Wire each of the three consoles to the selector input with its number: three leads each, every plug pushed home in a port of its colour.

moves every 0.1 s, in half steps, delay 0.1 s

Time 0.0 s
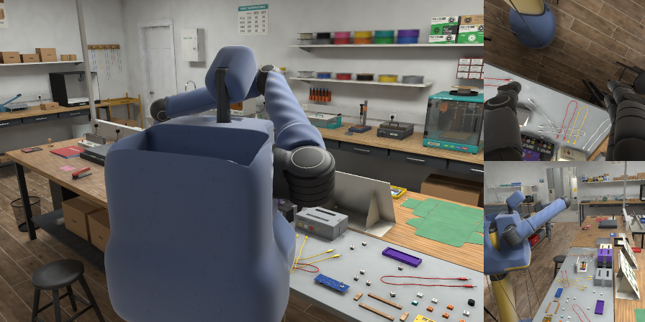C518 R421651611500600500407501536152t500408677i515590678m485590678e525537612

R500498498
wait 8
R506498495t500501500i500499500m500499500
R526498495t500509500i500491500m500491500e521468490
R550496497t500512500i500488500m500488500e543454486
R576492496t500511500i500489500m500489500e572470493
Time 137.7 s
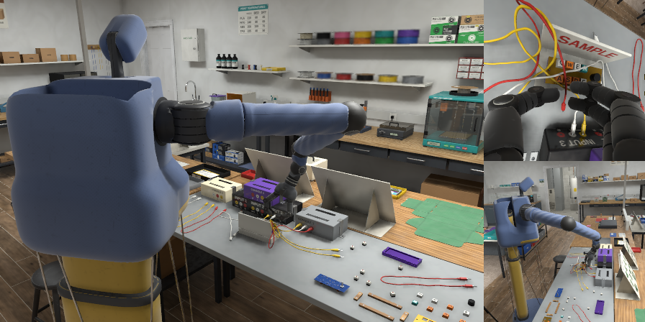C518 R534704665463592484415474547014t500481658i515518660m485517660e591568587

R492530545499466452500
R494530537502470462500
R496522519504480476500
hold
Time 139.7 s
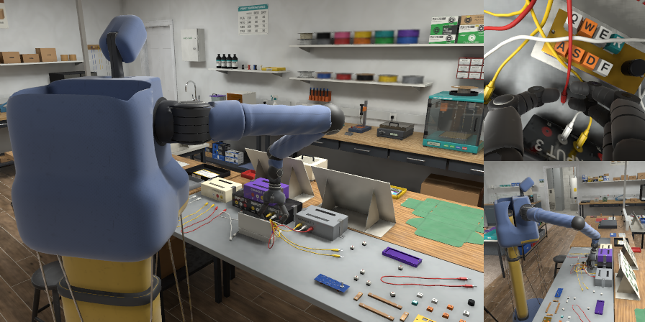C518 R534718672494598481404500527014t500481658i515518660m485517660e581573609

R498498498500502500500t500506500i500495500m500495500
Rm500495500
Rt500504500i500495500m500495500
Rt500501500i500495500m500498500
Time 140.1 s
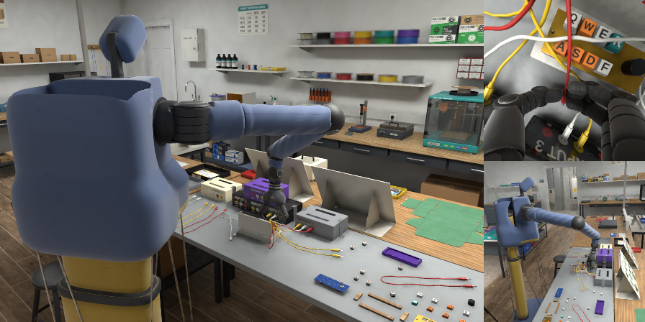C518 R534718672494598481404500528005t500486659i515513660m485513661e581574609

Rt500499500i500495500m500500499
Ri500495500m500500499
Rt500499499i500494499
Ri500495500
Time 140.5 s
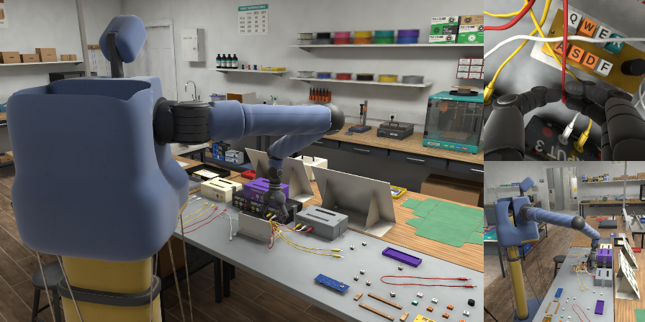C518 R534718672494598481404500528003t500485659i515508660m485513660e581574609

Ri500494500
Rt500503499i500499499m500498499
hold
R498496498
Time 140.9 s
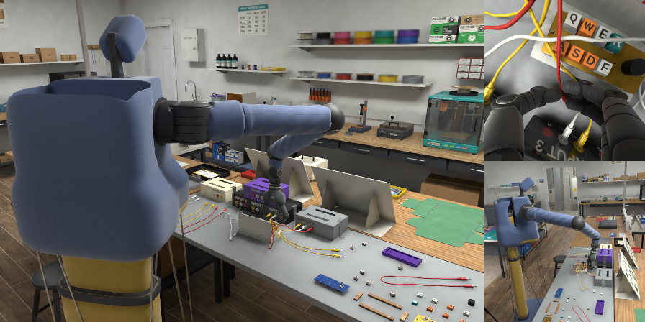C518 R534718672494598481404500528002t500485659i515506660m485513660e581574609

R498492500t500503499
R498486500
R498482498
R498480498
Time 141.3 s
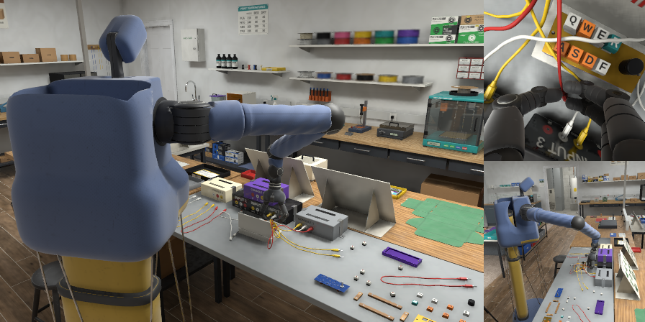C518 R534716673494598481404500528000t500486659i515506660m485512659e582573609

R498478498t500502499
R496478498i500498499m500499500
R496486498t500502499
Rm500499500
